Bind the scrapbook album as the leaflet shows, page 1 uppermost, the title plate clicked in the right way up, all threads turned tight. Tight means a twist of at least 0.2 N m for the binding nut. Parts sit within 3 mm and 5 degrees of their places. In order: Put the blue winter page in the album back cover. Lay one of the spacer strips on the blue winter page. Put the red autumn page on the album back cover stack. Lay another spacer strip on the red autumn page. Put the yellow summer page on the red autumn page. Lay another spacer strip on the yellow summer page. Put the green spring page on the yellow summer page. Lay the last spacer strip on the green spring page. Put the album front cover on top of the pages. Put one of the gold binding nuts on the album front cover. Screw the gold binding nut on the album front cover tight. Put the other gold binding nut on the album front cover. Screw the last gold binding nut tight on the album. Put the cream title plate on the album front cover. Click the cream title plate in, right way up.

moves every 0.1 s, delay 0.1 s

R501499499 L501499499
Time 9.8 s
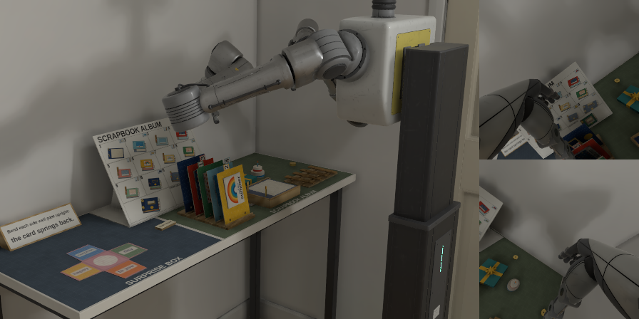C517 R530610837500600500422500563104t509490633i525612635m507613635r489613631e604627816 L465619749500600500578500437104t509510633i525388635m506387635r489387631e460591650

hold
Rr500489501
Rr499455493
Ri501500500r499437468
Rr500446443
Rr501474449
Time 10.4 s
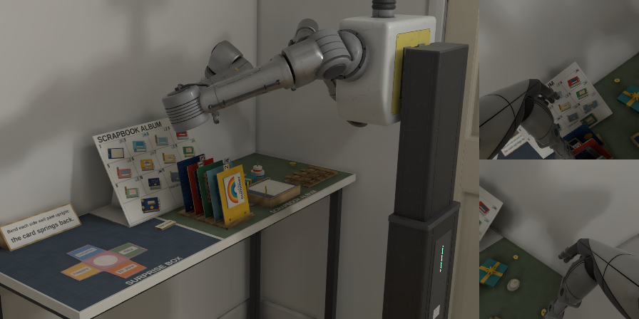C517 R530610837500600500422500562104t509490633i525612635m507613635r488557613e604627816 L465619749500600500578500437104t509510633i525388635m506387635r489387631e460591650

hold
Rr501500492
Rr500500497
R501496500 L501496500
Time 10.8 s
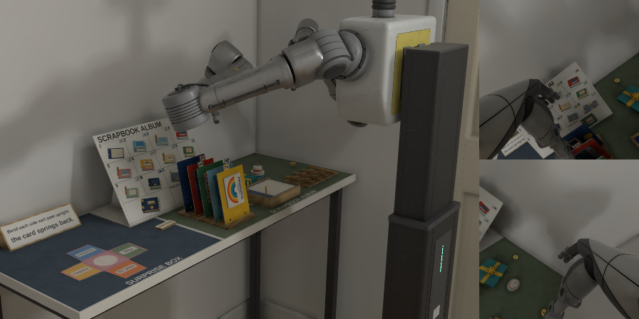C517 R530610837500600500422500562104t509490633i526612635m507613635r489543573e604627816 L465619749500600500578500437104t509510633i525388635m506387635r489387631e460591650

R501490500r500500499e499490500 L501490500e500491502
R501483499e501483499 L501483499e500483501
R502480499e501480499 L502480499e501481500
R502484499e500484500 L502484499e500485501
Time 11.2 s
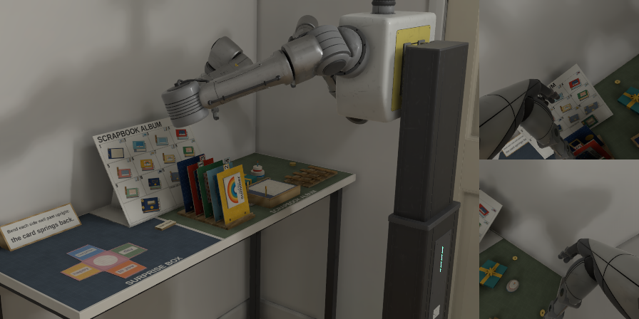C517 R530606837500600500422500562104t509490633i526612635m507613635r489543571e604623816 L465615749500600500578500437104t509510633i525388635m506387635r489387631e460587650

R501492499e500492500 L501492499
hold
hold
hold
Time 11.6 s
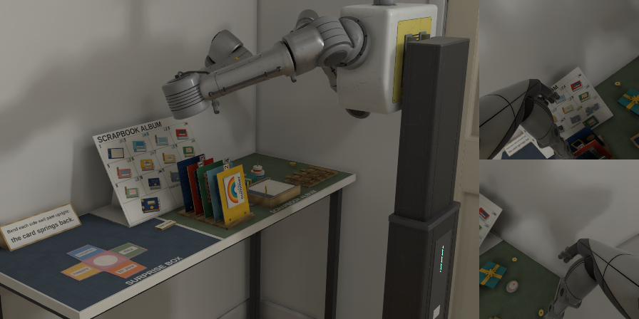C517 R530602837500600500422500562104t509490633i526612635m507613635r489543571e604619816 L465612749500600500578500437104t509510633i525388635m506387635r489387631e461583650

hold
hold
B498506500
B495516500
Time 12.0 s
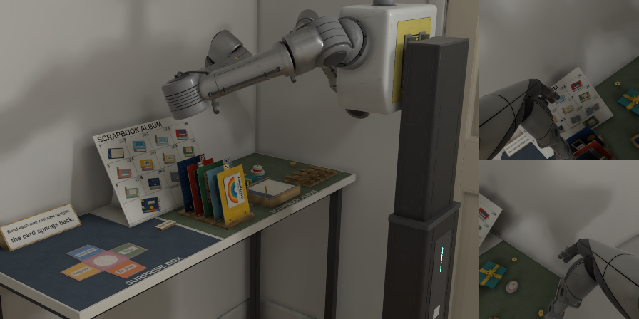C517 R530602837500600500422500562104t509490633i526612635m507613635r489543571e604619816 L465611749500600500578500437104t509510633i525388635m506387635r489387631e460583650

B492528501
B489539501
B486549501
L499499496 B484556501
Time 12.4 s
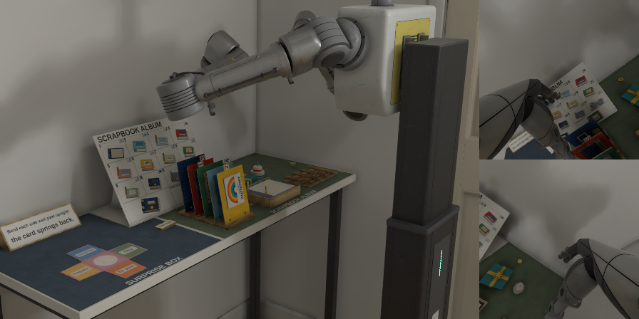C517 R526602827500600499422500562104t509490633i526612635m507613635r489543571e600619805 L461611739500600499578500438104t509510633i525388635m506387635r489387631e456583638

B482560502
B482562502
B482560502
B484557502
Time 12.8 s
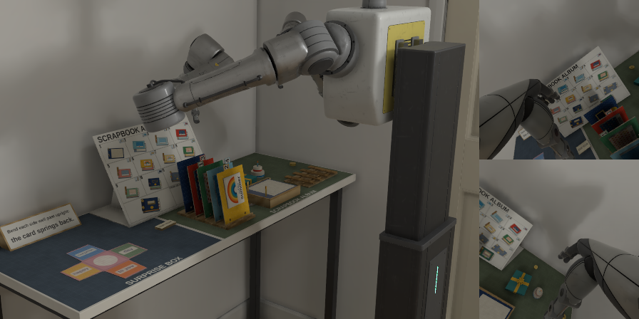C517 R514602801500600500422500562104t509490633i526612635m507613635r489543571e589619781 L450611713500600500578500438104t509510633i525388635m506387635r489387631e446583614

B485551501
B488543501
B491532501
B494520501
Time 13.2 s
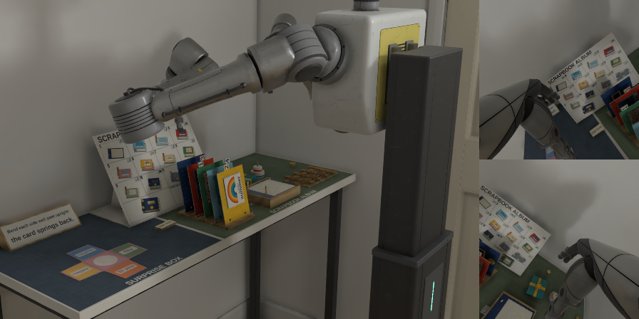C517 R504602777500600500421500562104t509490633i526612635m507613635r489543571e579619756 L440611689501600500579500438104t509510633i525388635m506387635r489387631e437583589

B497509500
hold
hold
hold
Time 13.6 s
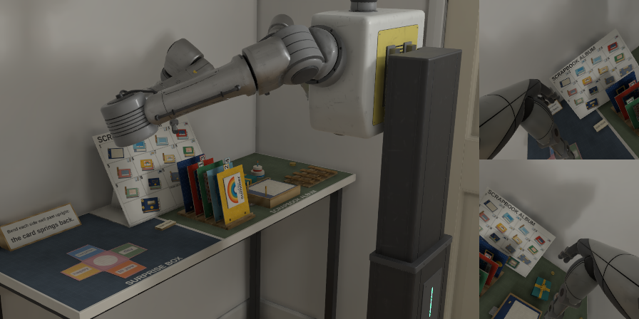C517 R503602774500600500421500562104t509490633i526612635m507613635r489543571e578619754 L439611686500600500579500438104t509510633i525388635m506387635r489387631e436583587

hold
hold
hold
hold
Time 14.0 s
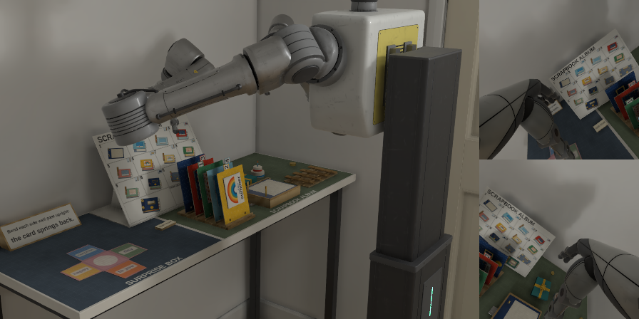C517 R503602774500600500421500562104t509490633i526612635m507613635r489543571e578619754 L439611686500600500579500438104t509510633i525388635m506387635r489387631e436583587

hold
R496504491499500498500t501504501i500498501m500498500e498497503 L495499492
R489509479497500496500t501507501i500494501m500495500e498492508 L487499481
R480515465494500493500t502510500i500491500m500492500e497485514 L477499467
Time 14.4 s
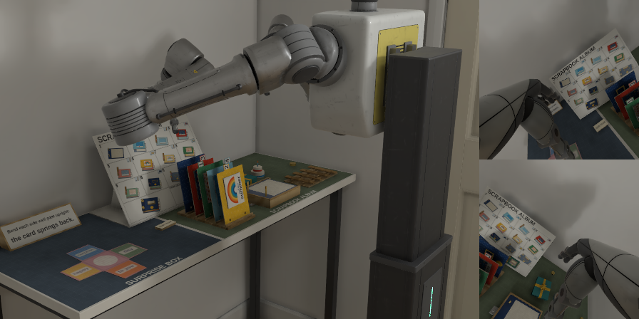C517 R502603772502600499421503562103t509492634i526611635m507612635r489543571e577617756 L438611684500600500579500438104t509510633i525388635m506387635r489387631e436582582

R474521454493500492500t502510500i500492499m500490500e491480516 L469499457
R471524448494500493500t502510500m500489500e487479515 L464499451
R470526446t502510500i500495499m500489500e485479513 L462500449
R472526446500500502500t502511500i500493500m500489500e486479512 L463499449
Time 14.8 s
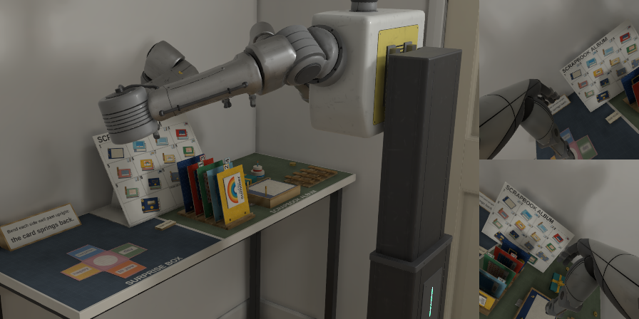C517 R492611755512599491422515561082t511503634i526601635m506601635r489543571e574611760 L426611669500600500579500438104t509510633i525388635m506387635r489387631e439575565

R474527446503500507500t502511500i500490500m500489500e484482508 L464498451
R478527452505500509500t502510500i500489500m500489500e484497496 L465498452
R482528461504500508500t502510500i500489500m500489500e486512484 L467499455500500501500
R488529474503499506500t501509500i500489500m500489500e495516484 L475499465
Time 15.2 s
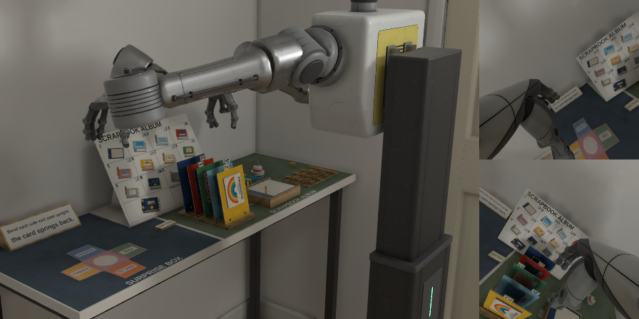C517 R480623733506600496422508562057t513516634i526590635m506587635r489543571e567605763 L409611647501600500579499438104t509510633i525388635m506387635r489387631e447562543

R495529487t501508500i500489500m500489500 L483499477
R500524497t501508500i500489500m500489500 L492498490
R502517501t501509500i500489500m500489500
R502508501t501509500i500489500m500495500
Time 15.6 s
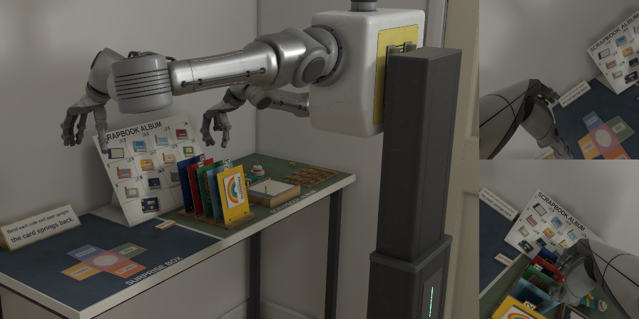C517 R476635726502600499421502561033t515526634i526577635m506573635r489543571e567611758 L401611636500600500578500438104t509510633i525388635m506387635r489387631e451555536

Rt500502500i500495500m500496500
Rt500502500i500496500 L502499499
Rt500502499m500497499
Rt502517494i499491497m500492496r500501498 L502499500
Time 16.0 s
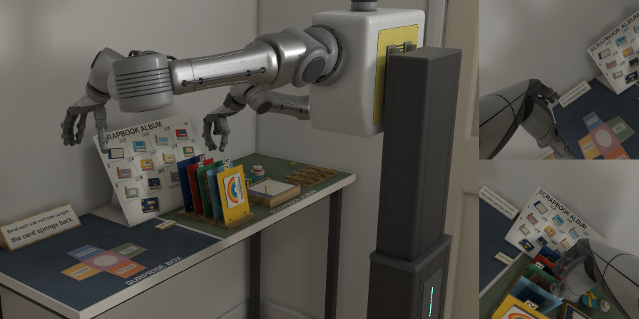C517 R476638726501600499421502561018t516533634i526567635m506566636r489543571e568612757 L401611636500600500579500438104t509510633i525388635m506387635r489387631e451554536

Rt500501500i500499500m501500500r500501500
Rt500504499i499497499m500498499 L503499501
R502498501t498491503i500504501m500504502r500500501 L504498501
Rt499498501i500501500m500500501
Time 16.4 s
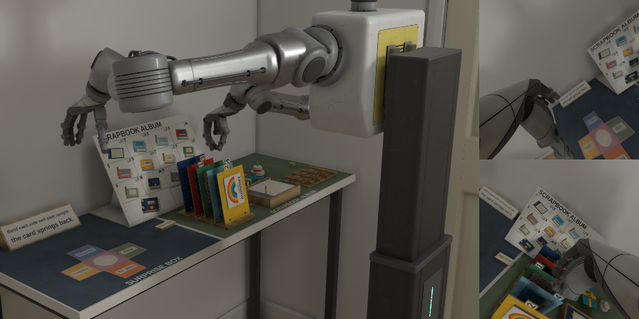C517 R476637726501600499421502561008t517539633i525563635m507564634r489544571e568612757 L401611636500600500579500438104t509510633i525388635m506387635r489387631e451555536

Rt500510497i499495499m500495498r500500498
R502499500t500500501i500501500m500501500r500499500
Rt499497501i501502501m500503501
R502502500
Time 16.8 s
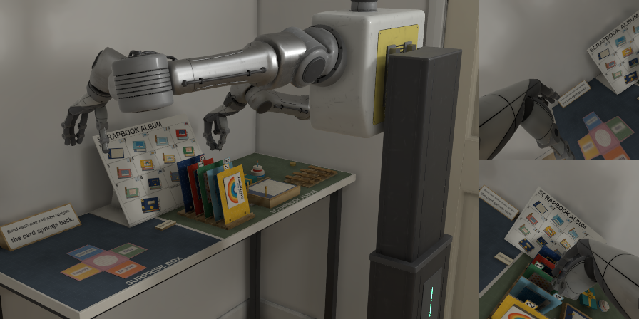C517 R476637726501600499421502561002t517543632i524561634m507561633r489544570e568612757 L401611636500600500579500438104t509510633i525388635m506387635r489387631e451555536

R503506499r500500501
R504512498
R505519497
R506523496
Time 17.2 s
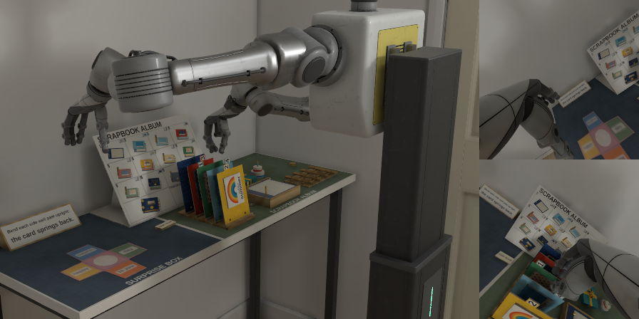C517 R477641726501600499421502561014t516536634i526565635m507566635r489543571e570614756 L401611636500600500579500438104t509510633i525388635m506387635r489387631e451555536

R505524496500501501500e508508496
R505522497t500503500i500497500m500497500
R505517498t501505500i500495500m500495500
R504510499i500495500m500495500
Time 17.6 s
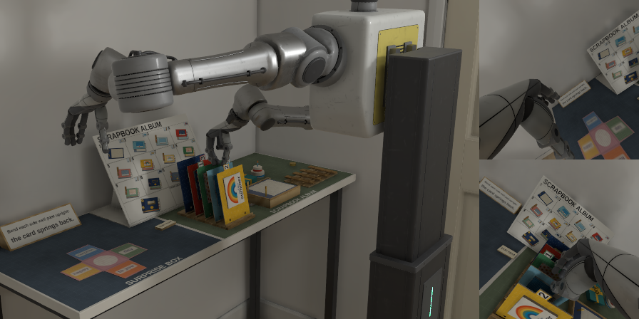C517 R479651724501600499422502562012t516537634i526564636m507565636r489543572e574618754 L401611636500600500579500438104t509510633i525388635m506387635r489387631e451555536

R502504499t501504500i500494500m500494500
Rt501503500i500494500m500494500
Rt501503501m500494500
Rt500501500m500499499
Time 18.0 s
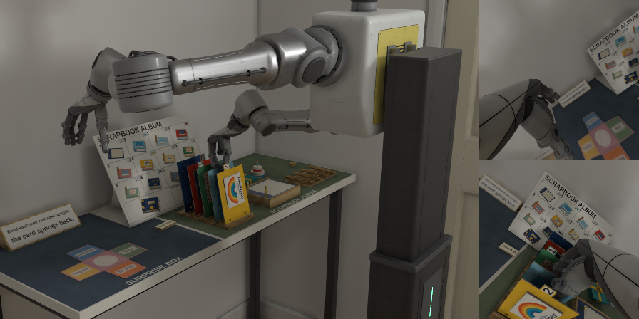C517 R479653724501600499422501562000t517541634i526557636m507558636r489543572e574618754 L401611636500600500579500438104t509510633i525388635m506387635r489387631e451555536

Rt502517493i497492496m499493495r500500498
R501498501t504533483i495484492m498485490r500500497
R500493502499500499500t506543473i494478488m498479486r500500497
R499486503498500497500t506541475m497480487r500500497
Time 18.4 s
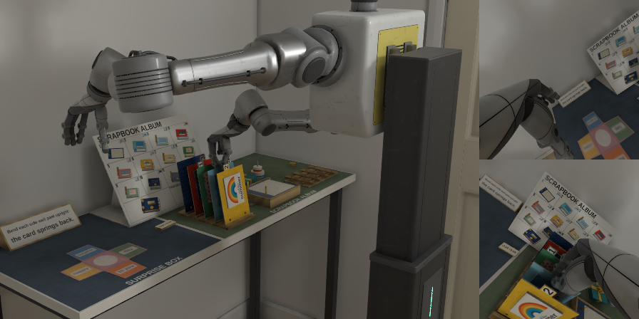C517 R479653724501600499422501562000t517544634i525556635m507556635r489543570e574618754 L401611636500600500579500438104t509510633i525388635m506387635r489387631e451555536

R500479507498500497500t505540476i495477488m496479488r500500497
R502470513498499497500t505540476r500500497
R508466522498499497500t505540476r500501497e500480518
R516467531t505540475r500501497e512478523
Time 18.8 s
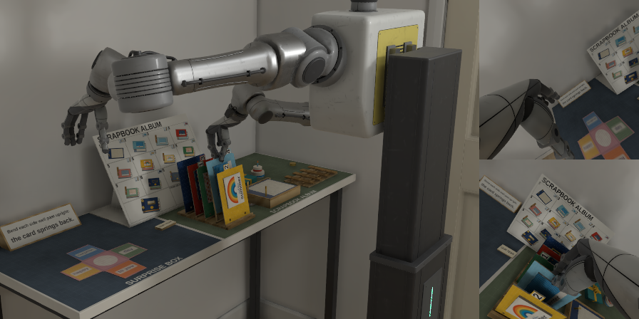C517 R479645727505600496421507561000t518544633i525556635m506555635r489543566e572614757 L401611636500600500579500438104t509510633i525388635m506387635r489387631e451555536

R525472540t505541475r500501497e526480525
R532479545t505541475r500501497e537482525
R534486546498502500500t505540475e543483522
R534492545496504499500t505540475r500501498
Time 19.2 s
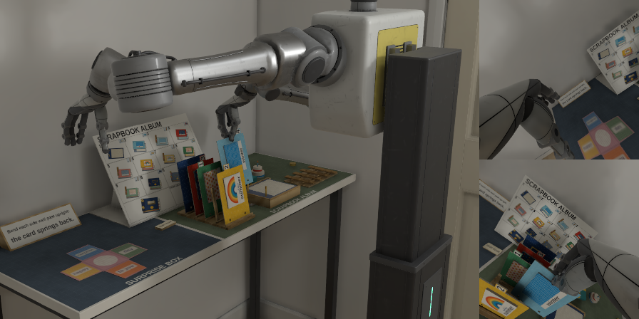C517 R490632745506600494421508561000t518544633i525556635m506555635r489545562e588604769 L401611637500600500579500438104t509510633i525388635m506387635r489387631e451555536

R532500541491509499500t505540475r500501499
R528509534485516498500t505540475r500502499
R526517529480522498500t504540475
R525522526477525497500t504540476
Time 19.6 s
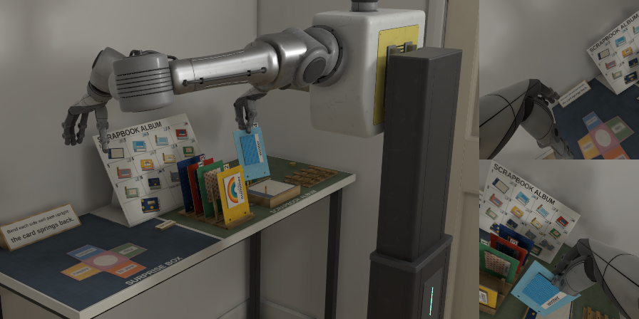C517 R501633760506598480430519569000t518544633i525556635m506555635r489546560e600602771 L401611637500600500579500438104t509510633i525388635m506387635r489387631e451555536

R525524524476526497500t504540476
R525524524475526498500t504540476
R526525523475526498500t504540476m499481488
R526525523476526497500t504540476
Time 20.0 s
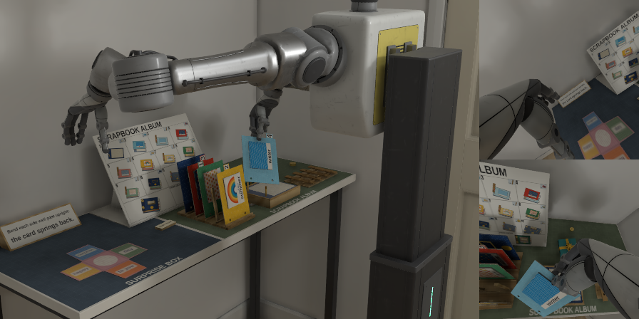C517 R511642769495584446461548578000t518544633i525556635m506555635r489547560e612606768 L401611637500600500579500438104t509510633i525388635m506387635r489387631e451555536

R526525522476526497500t504540476
R526526521476525498500t504540476
R527526521476525498500t504540476
R527526521475526497500t503540476
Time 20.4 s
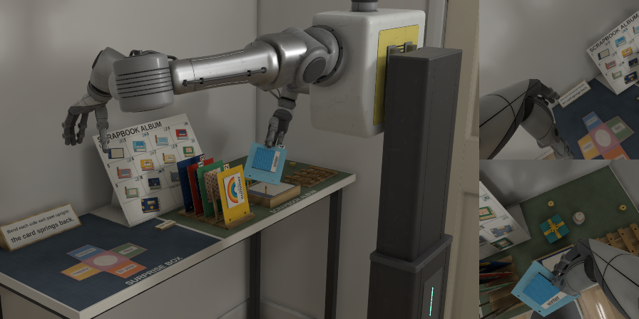C517 R522654779469556423494580560000t518544633i525556635m506555635r489547560e622611762 L401611637500600500579500438104t509510633i525388635m506387635r489387631e451555536

R525524518477524497500t503540476
R521523515481521498500t503540476
R516521511486515498500t503540476
R509518505492508499500t503540476
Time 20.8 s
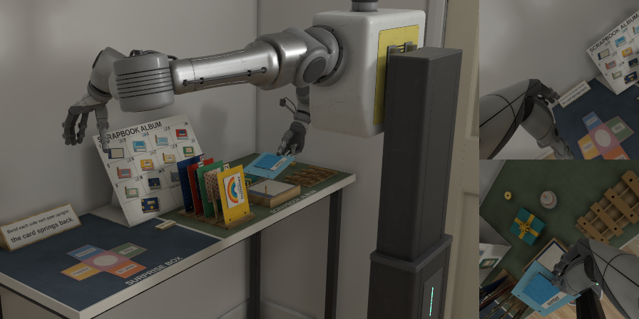C517 R531664787444532424513595530000t518544633i525556635m506555635r489547560e624614758 L402611637500600500579500438104t509510633i525388635m506387635r489387631e451555536

R503514501497503499500t503540476
R501509500t503540476
R501505500501500500500t503540476
Rt502540476
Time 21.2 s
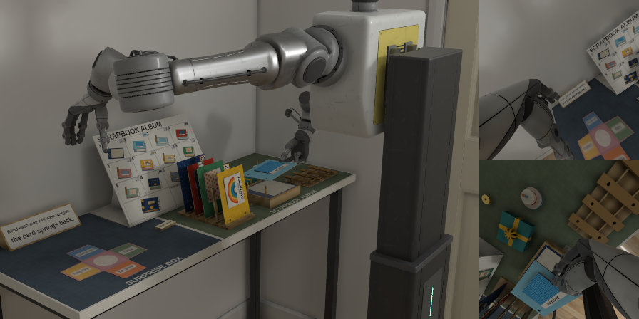C517 R532669788440528425515596524000t518544633i525556635m506555635r489547560e623616757 L401611637500600500579500438104t509510633i525388635m506387635r489387631e451555536

Rt502540476
Rt502540476
Rt502540476
Rt502540476
Rt502540476
R500499498t502540476
